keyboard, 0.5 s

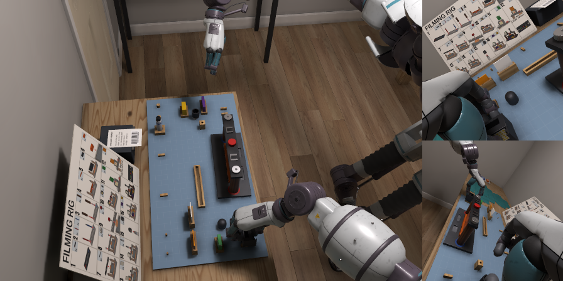R 26 982 1066, -4 98 -21, -17 -21 -96, 19, tips 24 31 133, 26 86 136, 9 54 93. L 120 1106 508, -5 100 -1, 99 5 12, 25, tips 22 -34 153, 33 -79 155, 9 -80 154. Base. Camera 1167, 1 79 61, 100 -1 0

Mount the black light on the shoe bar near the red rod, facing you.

L> x19 thumb 1 -13 -4 index -1 6 -2 middle 0 6 -2
